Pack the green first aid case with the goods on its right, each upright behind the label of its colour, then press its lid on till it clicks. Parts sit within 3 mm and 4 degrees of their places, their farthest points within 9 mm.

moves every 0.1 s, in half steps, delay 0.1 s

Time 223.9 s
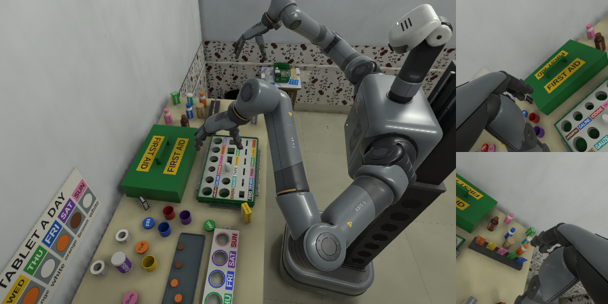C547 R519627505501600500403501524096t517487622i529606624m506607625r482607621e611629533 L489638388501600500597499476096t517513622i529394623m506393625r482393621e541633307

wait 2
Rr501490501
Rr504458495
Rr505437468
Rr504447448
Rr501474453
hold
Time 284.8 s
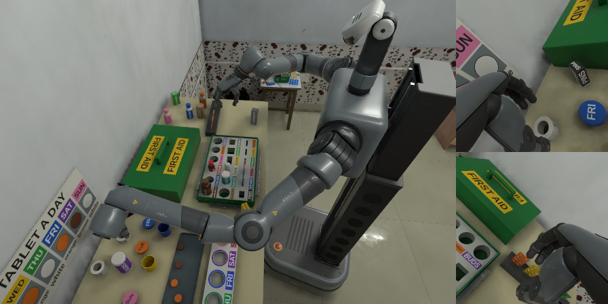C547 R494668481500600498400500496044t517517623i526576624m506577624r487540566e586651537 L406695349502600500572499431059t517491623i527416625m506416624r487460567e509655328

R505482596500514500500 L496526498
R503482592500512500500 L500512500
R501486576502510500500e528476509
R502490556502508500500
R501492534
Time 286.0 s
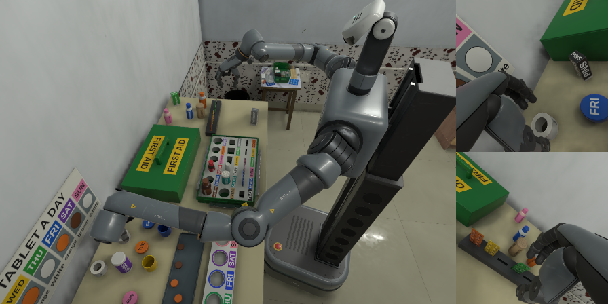C547 R495663511500600499400500509044t517517623i526576624m506577624r487540566e600643541 L404700348501600500572499430059t517491623i527416625m506416624r487460567e507656331

L504528500
L502534500t500495500i500505500m500505500
L500530500t500496500i500505500m500505500
L500518500t500496500i500505500m500505500
Lt500496500i500505500m500505500
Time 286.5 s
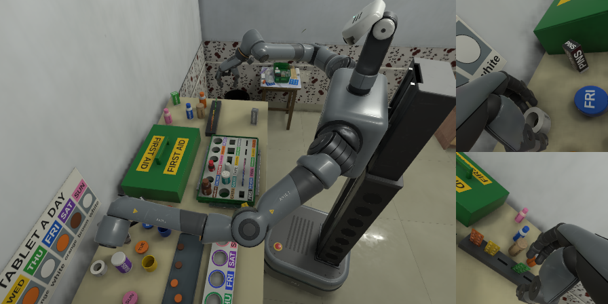C547 R495663511500600499400500509044t517517623i526576624m506577624r487540566e600643541 L405707348501600500572499430046t517485623i526422625m506422624r487460567e508658332

Lt500496500i500505500m500505500
Lt500496500i500505500m500505500
Lt500501500i500505500m500505500
Lt500498500i500501500m500501500
Lt500493499i500502499m500501499r500500498
Lt501488498i500502499m500502499r500500497
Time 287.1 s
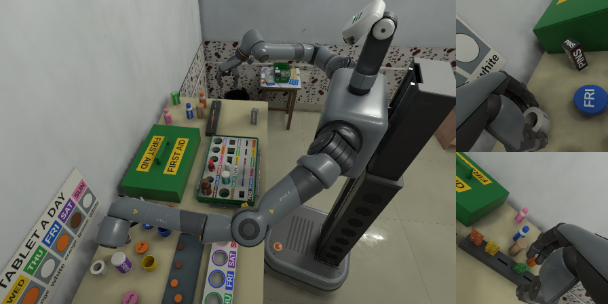C547 R495663511500600499400500509044t517517623i526576624m506577624r487540566e600643541 L405708348501600500572499430037t517483624i526429625m506429625r487460567e508658332

Lt501488498i500504499m500504498
Li500506499m500506498r500500497
L500488500r500500497
L500468500m500506499
R502500500 L508446506500504500500r500500497
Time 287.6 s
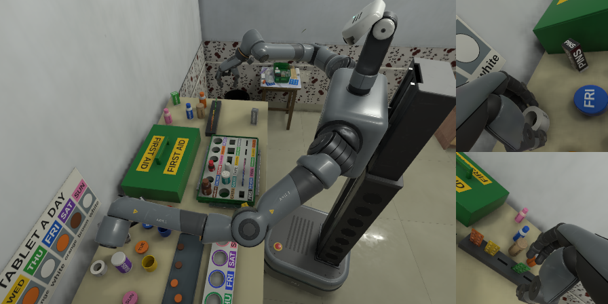C547 R495663511500600499400500509044t517517623i526576624m506577624r487540566e600643541 L405707348501600500572499430035t517480623i526429624m506428624r487460563e508658332

L523430519500512500500
L543432532500522500500
L560452544500530498500r500499497
R500500500 L570468551500536498500
L574478555500538500500
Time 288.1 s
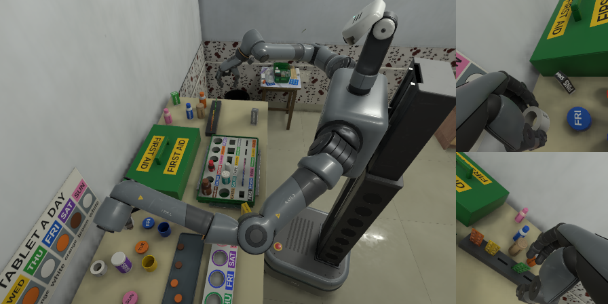C547 R495663511500600499400500509044t517517623i526576624m506577624r487540566e600643541 L413691355501600499561499420035t517480623i526429624m506429625r487459559e512656326

L572484555500538500500
L574484555500538498500r500499499
L574484555500538498500e517502485
L574484555502538498500
L572484555502538498500
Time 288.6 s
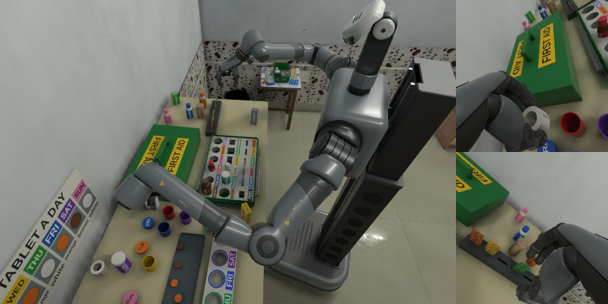C547 R495663511500600499400500509044t517517623i526576624m506577624r487540566e600643541 L433685370500600499529499404035t517480623i526429624m506429625r487458557e518658320

L572484555500538498500
L574484557500540498500
L572484555500538498500
L574484555500538498500
L574484557502538498500
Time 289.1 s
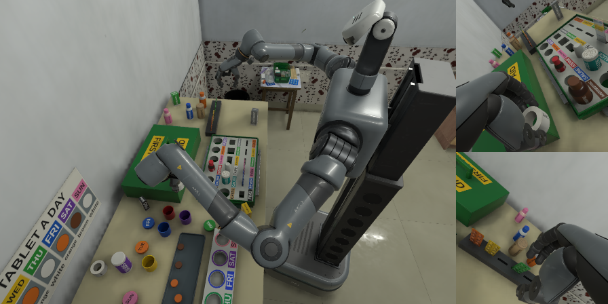C547 R495663511500600499400500509044t517517623i526576624m506577624r487540566e600644541 L453681385500600499494499400035t517480623i526429624m506429625r486458556e520659319

L572484555502538498500
L572482555500538498500
L570482555500538498500
L572484555500538498500
L572484553500536500500
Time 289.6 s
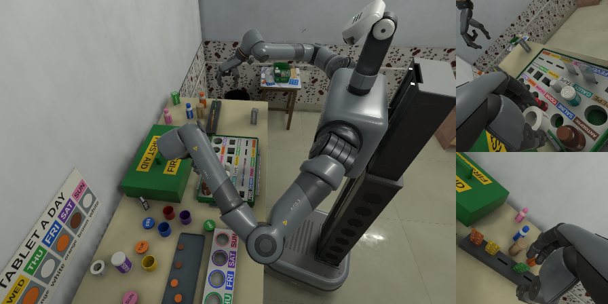C547 R495663511500600499400500509044t517517623i526576624m506577624r487540566e600644541 L473676400501600499458500409035t517480623i526429624m506429625r486458556e517660323

L572486553502536500500e477498525
L564494550502534498500e477482515
L556508544500530498500e479484515
L541528529500520498500
L521546515502510500500
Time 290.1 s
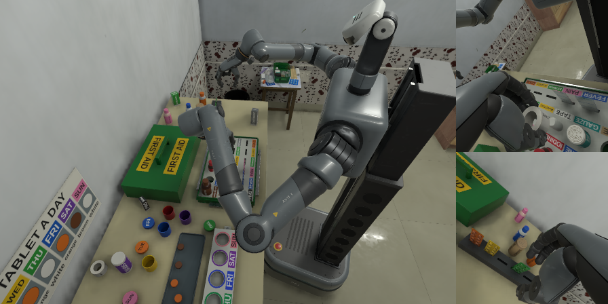C547 R495663511500600499400500509044t517517623i526576624m506577624r487540566e600643541 L491674414500600499431500428035t517480623i526429624m506429625r486458556e511658328

L508552506502504500500
L502548500
L500532500
L500514500
hold
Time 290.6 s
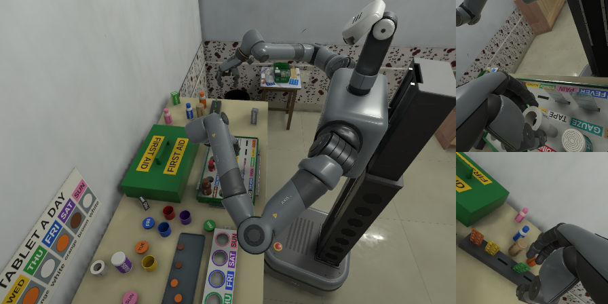C547 R495663511500600499400500509044t517517623i526576624m506577624r487540566e600644541 L494686416501600500427500431035t517480623i526429624m506429625r486458556e513663328

hold
hold
L498508500500500502500
L498514498502500504500
L498518498
L500518498
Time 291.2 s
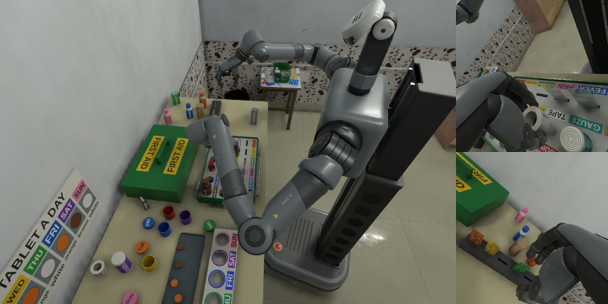C547 R495663511500600499400500509044t517517623i526576624m506577624r487540566e600644541 L494688416499600500427500431035t517480623i526429624m506429625r486458556e514664328

L500522500
L500524502
L500526500
L500528500
L500528500
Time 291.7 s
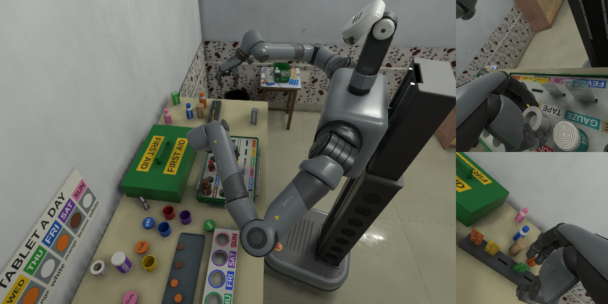C547 R495663511500600499400500509044t517517623i526576624m506577624r487540566e600644541 L494694416499600501427500431035t517480623i526429624m506429625r486458556e516665327

L500524500
L500512500
hold
hold
L500502500t500495500i500503500m500503499
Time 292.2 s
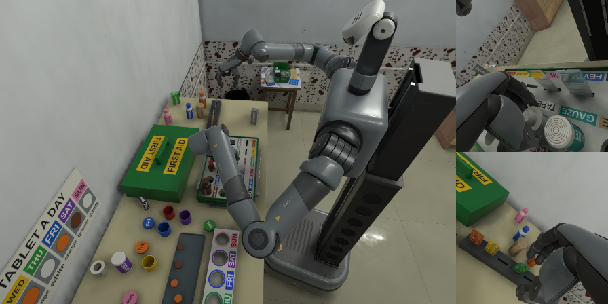C547 R495663511500600499400500509044t517517623i526576624m506577624r487540566e600644541 L494699416499600501427500431035t517480623i526429624m506429625r486458556e517667327

Lt500501500i500501500m500501500
Li500499500m500499500
Lt500501500i500498500m500498500
Lt500501500i500497500m500497500
Lt500502500i500497500m500497500
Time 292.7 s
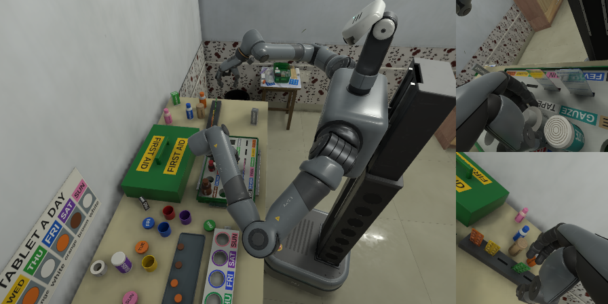C547 R495663511500600499400500509044t517517623i526576624m506577624r487540566e600644541 L494699416499600501427500431039t517483624i526427625m506427625r486458556e517667327

Lt500507500i501492500m500492500r500501504
Lt500505500r500501505
Lr500500506
Lr500501506
L500498500i500499500r500501505
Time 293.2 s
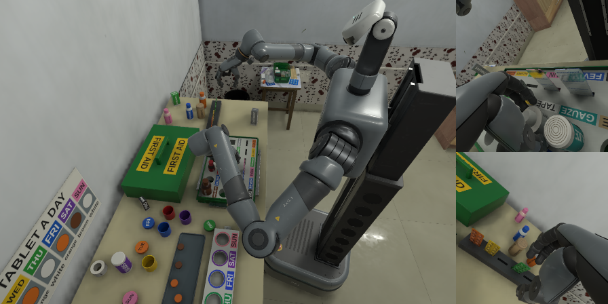C547 R495663511500600499400500509044t517517623i526576624m506577624r487540566e600644541 L494699416499600501427500431052t517488624i527419625m506419625r487459562e517667327

L500482500
L500458498r500500502
L494434494500496500500
L484418487500492502500t500502500i500498500m500498500
L463432465500482502500t500503500i500497500m500497500
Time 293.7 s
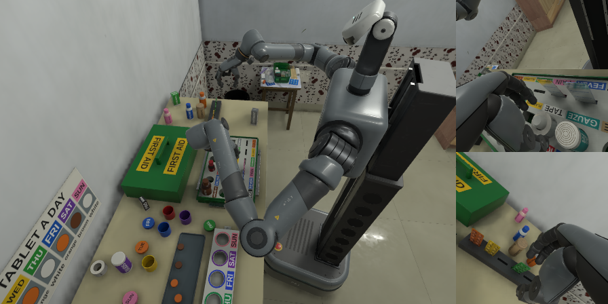C547 R495663511500600499400500509044t517517623i526576624m506577624r487540566e600644541 L493688415499600501429500430053t517488624i527419625m506419625r487460567e515664327

L440456444500470504500m500497500
L430478433500464504500
L426488431500462506500
L426494431498462506500
L426494431498462506500
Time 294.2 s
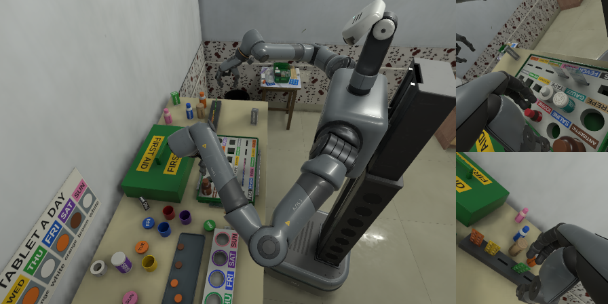C547 R495663511500600499400500509044t517517623i526576624m506577624r487540566e600644541 L475679399494600499453497412058t517491624i527416625m506416625r487459567e519657319

L428492433500462506500
L428492433500462506500
L426492431498462506500
L426494431498464506500
L426492433500464506500
